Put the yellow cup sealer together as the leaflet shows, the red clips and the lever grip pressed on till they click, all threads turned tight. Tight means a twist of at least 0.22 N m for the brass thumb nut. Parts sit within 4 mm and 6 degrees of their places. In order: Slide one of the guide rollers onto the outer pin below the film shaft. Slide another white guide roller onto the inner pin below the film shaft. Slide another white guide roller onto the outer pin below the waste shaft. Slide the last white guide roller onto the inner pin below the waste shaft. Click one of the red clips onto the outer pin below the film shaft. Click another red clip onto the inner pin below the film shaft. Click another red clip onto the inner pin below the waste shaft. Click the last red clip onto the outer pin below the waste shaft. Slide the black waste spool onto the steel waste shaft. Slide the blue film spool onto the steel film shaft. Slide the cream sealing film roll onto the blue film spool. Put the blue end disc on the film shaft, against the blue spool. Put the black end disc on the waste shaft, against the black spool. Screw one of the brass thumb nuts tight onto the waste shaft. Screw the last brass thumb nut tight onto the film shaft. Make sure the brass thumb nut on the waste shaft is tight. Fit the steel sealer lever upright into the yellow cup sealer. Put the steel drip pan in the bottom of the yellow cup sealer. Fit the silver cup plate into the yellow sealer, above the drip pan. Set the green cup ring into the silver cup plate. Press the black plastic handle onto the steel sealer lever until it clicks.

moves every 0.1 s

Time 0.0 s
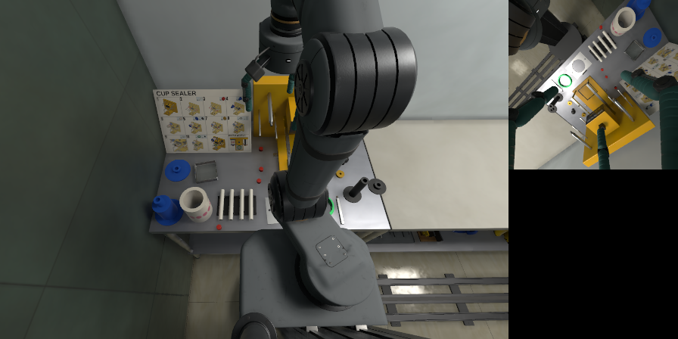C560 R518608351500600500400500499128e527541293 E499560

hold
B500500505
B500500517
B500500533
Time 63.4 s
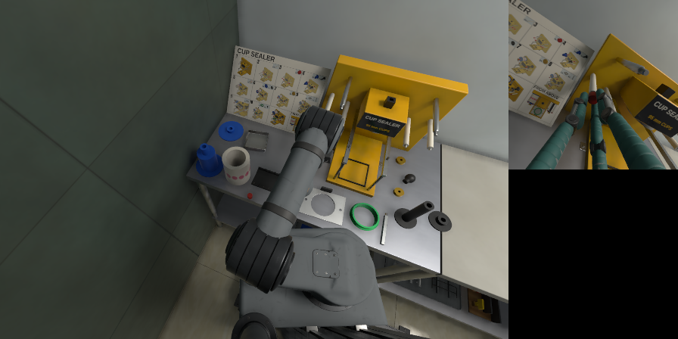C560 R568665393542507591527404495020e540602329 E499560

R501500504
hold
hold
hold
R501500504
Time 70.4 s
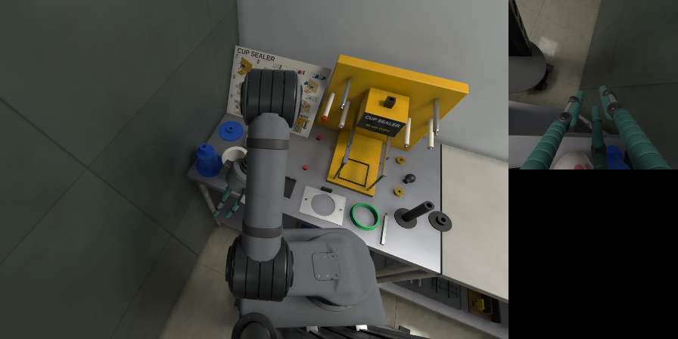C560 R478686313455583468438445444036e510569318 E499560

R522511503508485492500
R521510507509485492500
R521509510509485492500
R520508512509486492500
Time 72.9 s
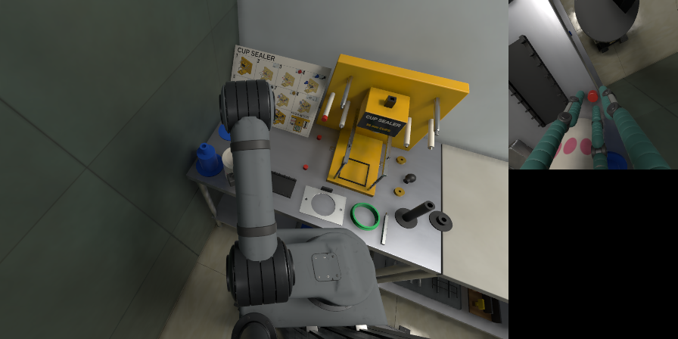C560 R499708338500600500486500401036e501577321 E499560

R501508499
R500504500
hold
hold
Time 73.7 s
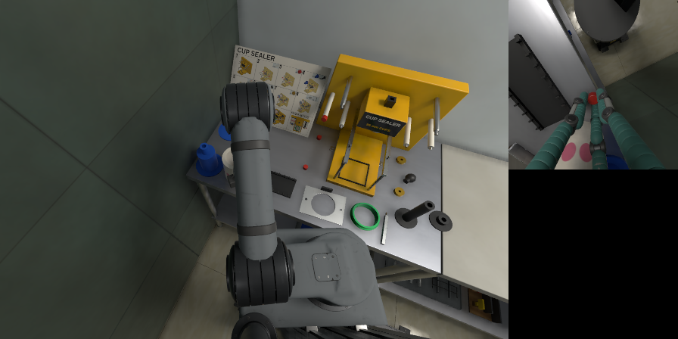C560 R499709338500600500486500401021e501579322 E499560

hold
hold
hold
hold
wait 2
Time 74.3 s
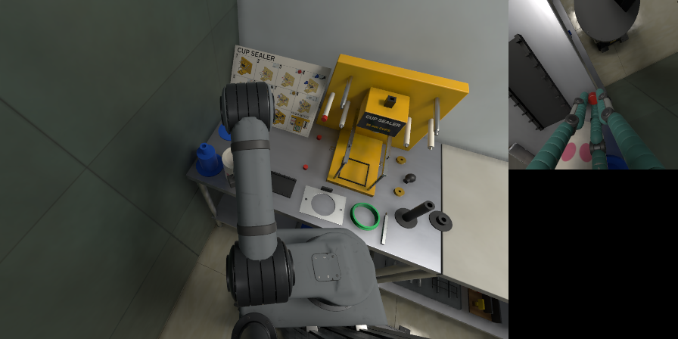C560 R499709338500600500486500401020e501579323 E499560

R500486500e501488490
R500473500e502478482
R501470499
R501475499
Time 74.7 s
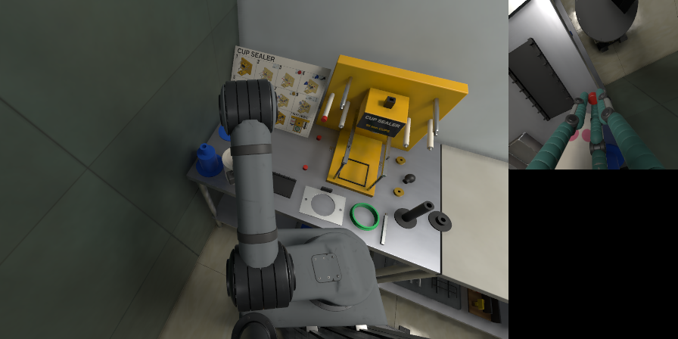C560 R499701338500600500486500401019e501573317 E499560

R500486500
hold
hold
hold
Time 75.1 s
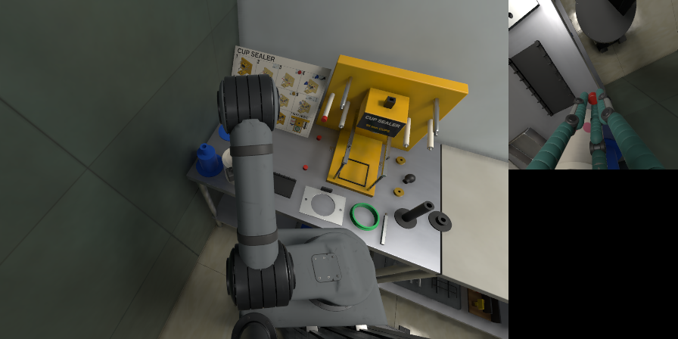C560 R499697337500600500486500401019e501570315 E499560

hold
R500501498500501500500
R502502492499503500500
R504504482497507500500
R504506469494513500500
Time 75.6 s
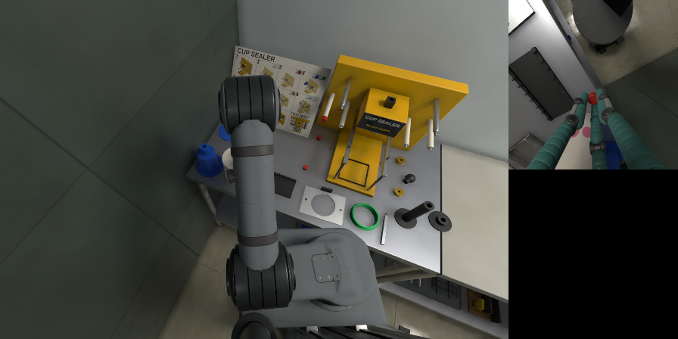C560 R500698334500600498481498402019e502570315 E499560

R501506457492519500500
R495503454490521500500e500501491
R487499458489522501500
R479494463488523503500
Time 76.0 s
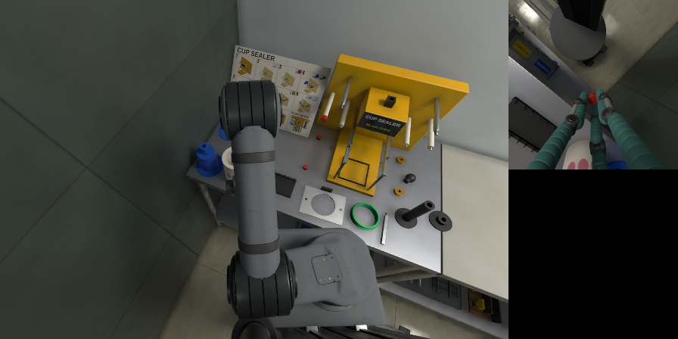C560 R498699315496599485452485413019e502570312 E499560

R470487468487527505500
R459479476485533508500
R449471492483538512500e504492504
R445464515483543518500e514493515
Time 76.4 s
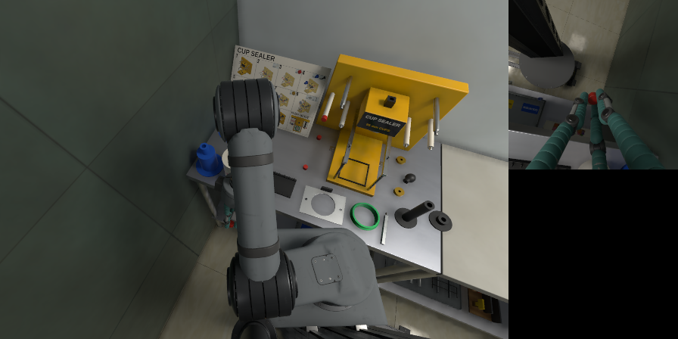C560 R481691305476592471421464450019e501567310 E499560

R450457545484549524500e529495520
R463453572487554529500e542501524
R485455590493555530500e549505524
R511462598500554529500e554510520
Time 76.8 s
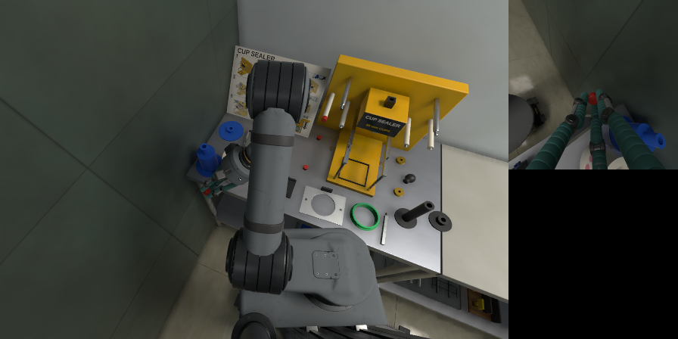C560 R465673331428569493431431521019e515566319 E499560

R537469601505554527500e558518518
R563476600510555524500e561524519
R584484590513554519500e562531518
R594492570514548514500e555536511
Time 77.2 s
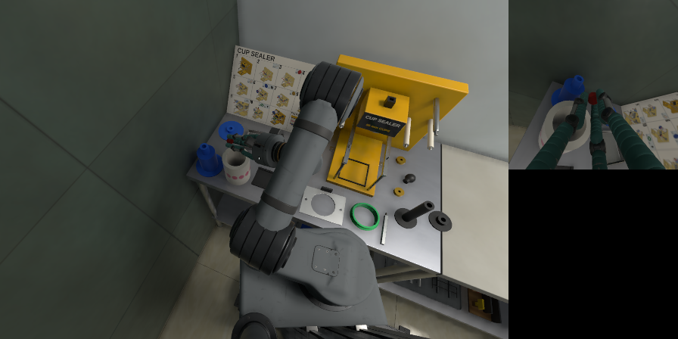C560 R488662372429539559489411545019e540575326 E499560

R594498549513542509500e547538505
R590502532512538506500e538538501
R586506520510535503500e530538499
R581508510509531502500
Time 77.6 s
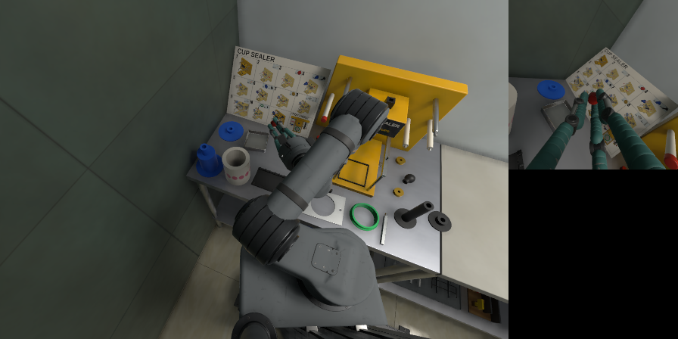C560 R527663388471519594520405526020e558591327 E499560

R576508501509529501500e518534493
R571508494508527500500e514533493
R566509489506525499500
R558508487506522499500
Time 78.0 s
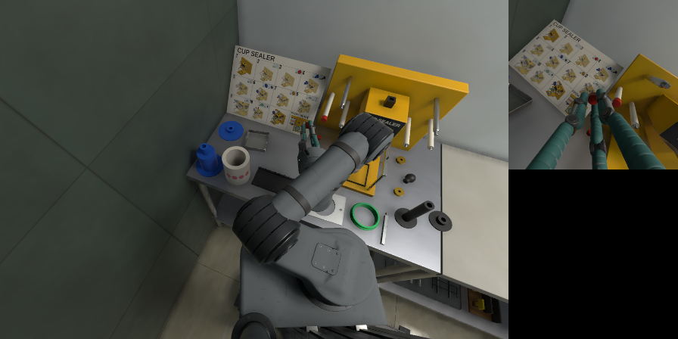C560 R557666386508508599527404506020e564604323 E499560

R550507484505520498500
R542507483504517498500
R535506485503514499500e502516496
R526505488502511499500e502511499
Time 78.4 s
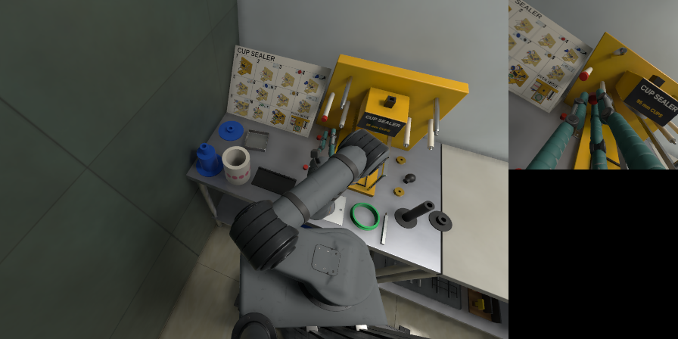C560 R576669379533501595525404492020e565612320 E499560

R517504491501508499500
R508501495
hold
hold
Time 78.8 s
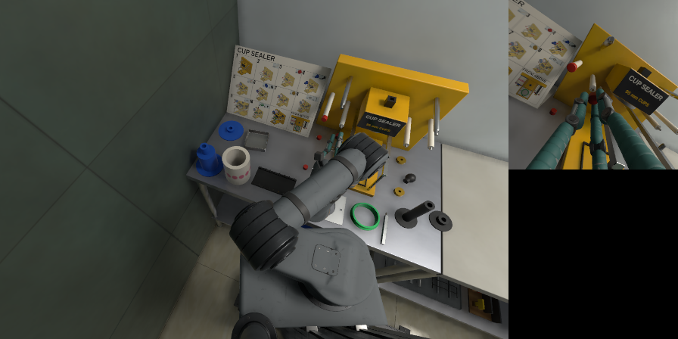C560 R581669377539500592524403490020e566614319 E499560

hold
R503500508
R507500515
R507501515
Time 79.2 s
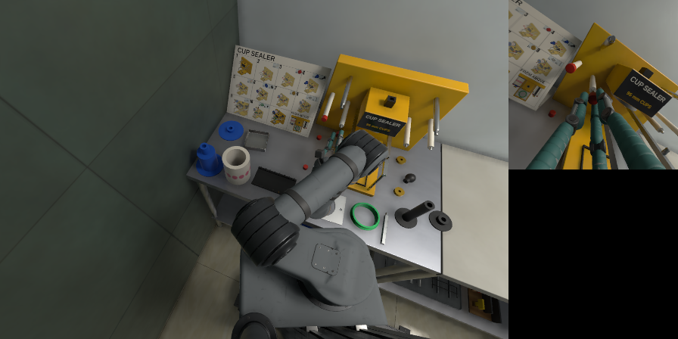C560 R582669380539500592524403489020e566614322 E499560

R504500510
hold
hold
hold
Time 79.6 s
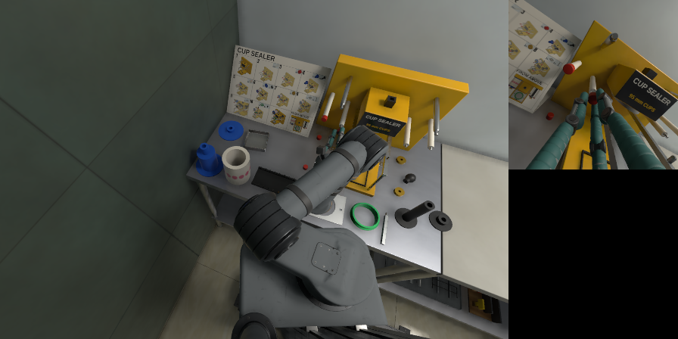C560 R583669383539500592524403490019e567613324 E499560

hold
R502501506500499500500
R504501511
R505501512499499501500
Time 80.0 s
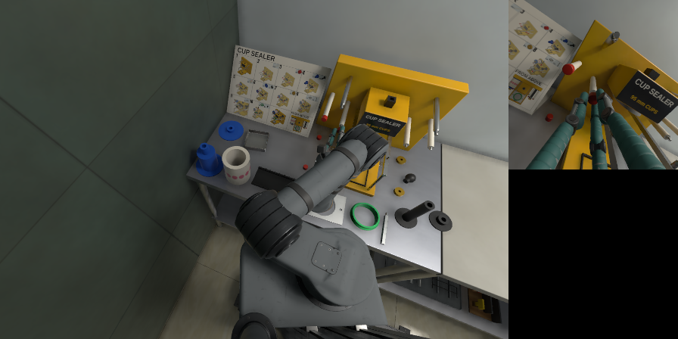C560 R584670385538500592524403490019e568613326 E499560

R504501509
R502500504
hold
hold
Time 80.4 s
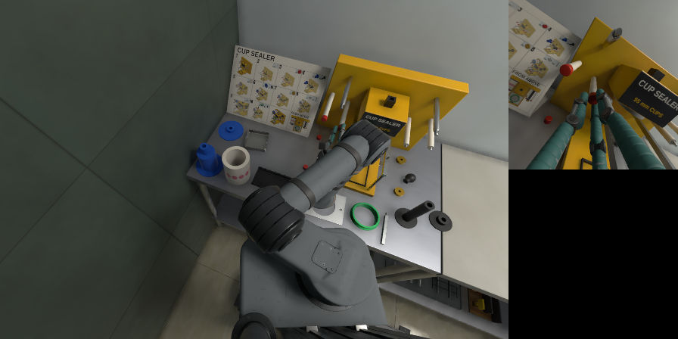C560 R585670387538501593525404491019e569612328 E499560

hold
R501500504
R502500507
R503501509
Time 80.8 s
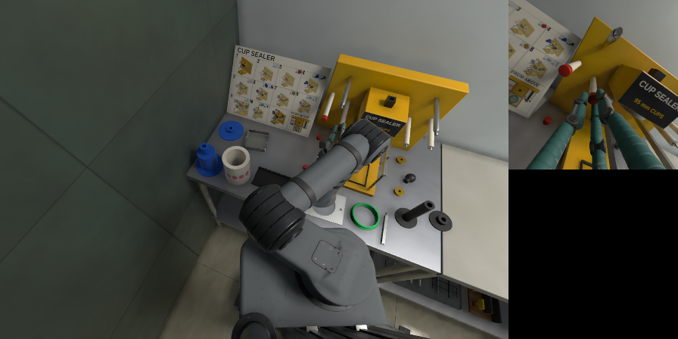C560 R586669389538501593525404491019e569612329 E499560

R503501510
R504501511
hold
hold
R502501506
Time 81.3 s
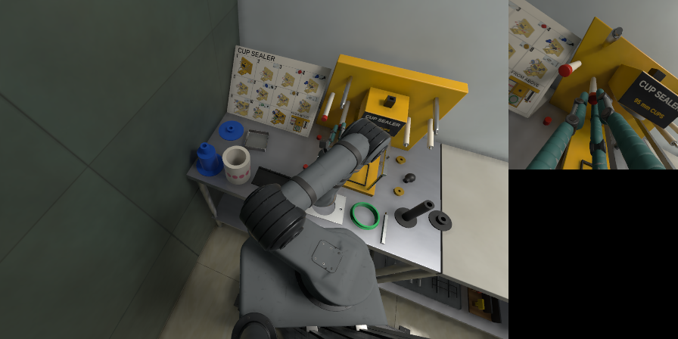C560 R586669389538501593525404491019e570613330 E499560

R500501502
R499501500
R499501499
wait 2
R498501499500500500511
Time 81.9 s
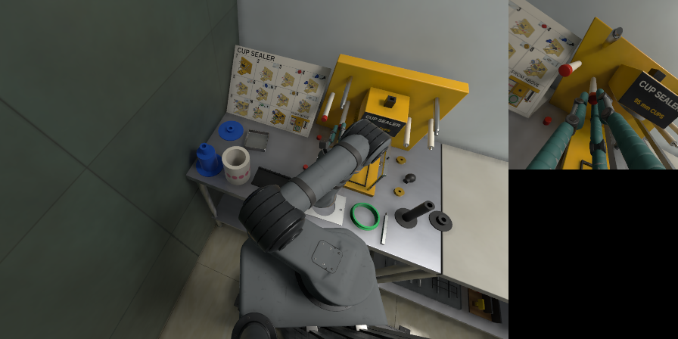C560 R585670388538501593525404491019e569612328 E499560

hold
hold
hold
hold
hold
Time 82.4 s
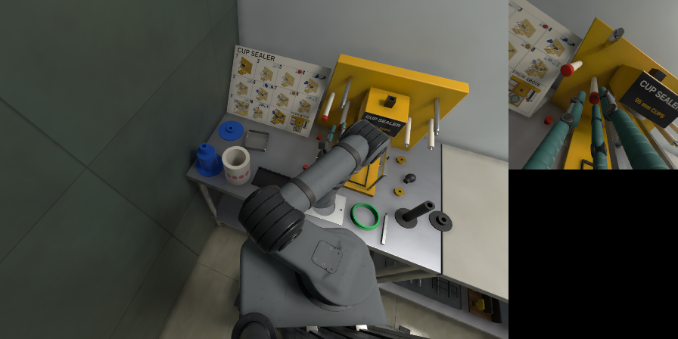C560 R585670388538501593525404491031e569613328 E499560

R496499492500500500505
R489497480500499499500
R477489478501494498500
R465477488503488497500
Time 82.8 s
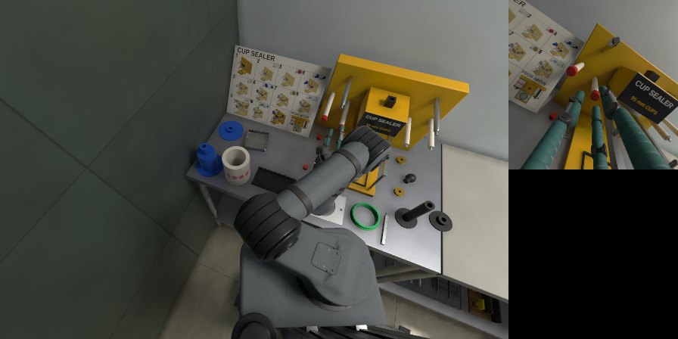C560 R580668382534500594524403491036e568611322 E499560

R457470500504484496500
R455470506504482495500
R455471506504481494500
R455473504504481494500
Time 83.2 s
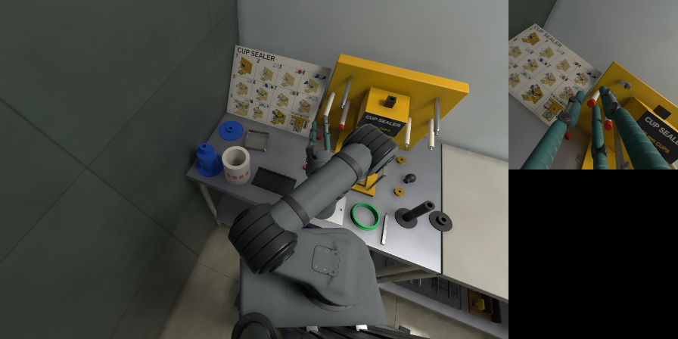C560 R561655382510494599519402492036e564603316 E499560

R456476502504481494500
R456479500504482494500
R456481498503482494500
R457483495503482493500
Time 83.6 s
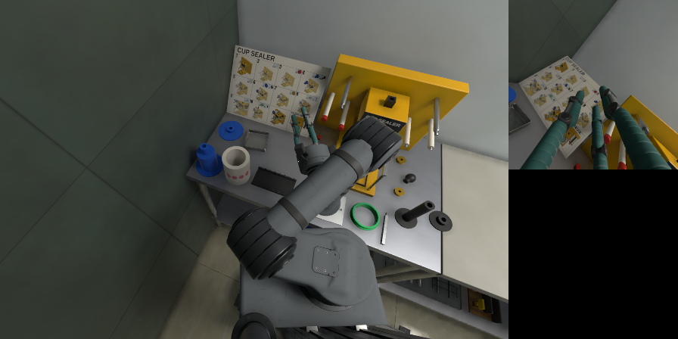C560 R541645382482490598512401492036e562595315 E499560

R459485492503482492500
R460487490503482492500
R461489488503482492500
R462492486503483492500
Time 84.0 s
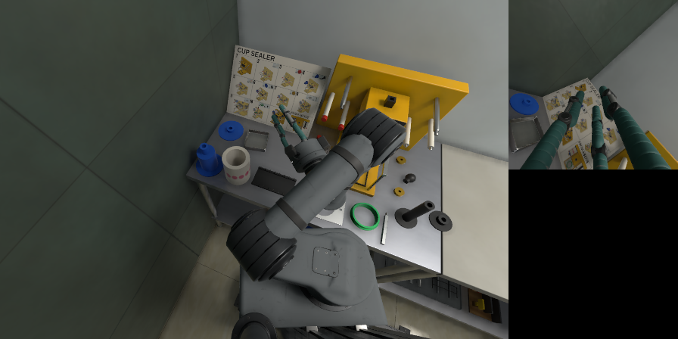C560 R523640378456490589503401490036e559589314 E499560

R464494485503483492500
R466496483503483491500
R468498482502483490500
R470500480502483490500e497489504
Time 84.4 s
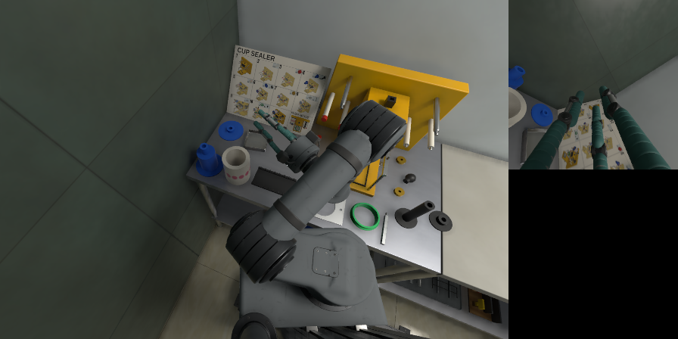C560 R508638371434495575492401486036e556584314 E499560

R473503479502484490500
R476506479502484490500
R478507478503484490500
R481508478503484489500
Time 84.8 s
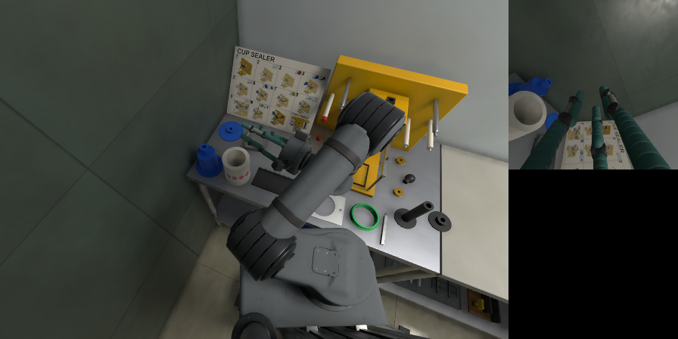C560 R497641361418504557481404479036e554580315 E499560

R484511478503485489500
R487513478502485489500
R490514479502485488500
R493515480503485488500
